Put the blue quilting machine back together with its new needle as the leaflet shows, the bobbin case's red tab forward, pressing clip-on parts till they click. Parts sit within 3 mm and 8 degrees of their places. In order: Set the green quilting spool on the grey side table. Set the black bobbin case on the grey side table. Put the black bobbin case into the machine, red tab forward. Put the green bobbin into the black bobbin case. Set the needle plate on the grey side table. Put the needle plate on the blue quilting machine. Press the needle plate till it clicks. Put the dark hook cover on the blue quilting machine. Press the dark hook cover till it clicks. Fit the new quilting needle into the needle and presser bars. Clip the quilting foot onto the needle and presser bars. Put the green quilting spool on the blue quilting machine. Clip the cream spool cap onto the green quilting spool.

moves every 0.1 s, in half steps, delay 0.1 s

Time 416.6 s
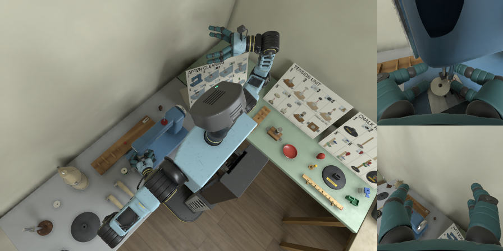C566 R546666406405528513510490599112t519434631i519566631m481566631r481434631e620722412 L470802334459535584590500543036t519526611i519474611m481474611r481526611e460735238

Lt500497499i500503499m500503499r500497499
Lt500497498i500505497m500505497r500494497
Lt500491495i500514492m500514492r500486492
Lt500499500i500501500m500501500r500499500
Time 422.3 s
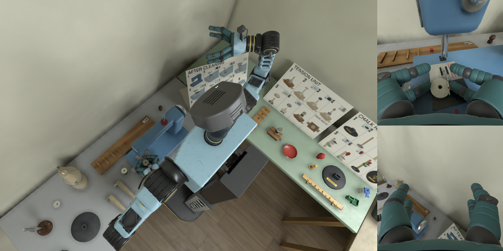C566 R546666406405528513510490599112t519434631i519566631m481566631r481434631e620722412 L477802324447536577582501557029t519523609i519478609m481478609r481523610e465738235

L505500491500490500500
L505500491500490500500r500496498
L503500492500492500500
L504500494500494500500m500503499
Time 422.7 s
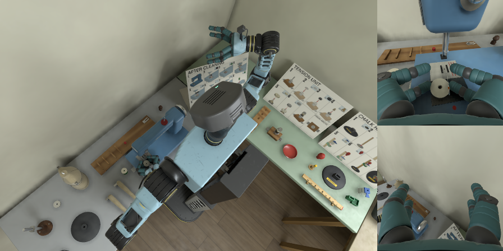C566 R546666406405528513510490599112t519434631i519566631m481566631r481434631e620722412 L477802323442536573579501562029t519523609i519478609m481477609r481523609e467740235

L504498494501494502500r500496497
hold
L503500497500496500500
Lm500503498r500497498
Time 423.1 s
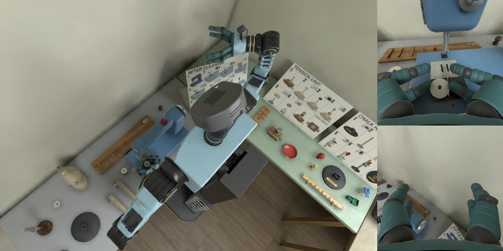C566 R546666406405528513510490599112t519434631i519566631m481566631r481434631e620722412 L478802322440535572577501564029t519523609i519478609m481477609r481522608e468741235

L501500497
Lr500497499
hold
hold
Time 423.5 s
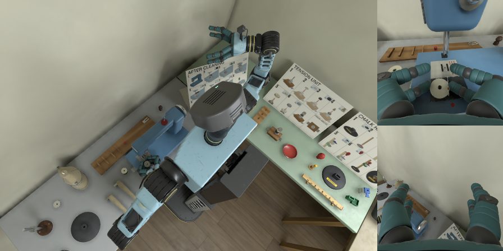C566 R546666406405528513510490599112t519434631i519566631m481566631r481434631e620722412 L478802322440536571577501564029t519523609i519478609m481477609r481522608e468741235

Lr500497499
hold
hold
Lr500497499
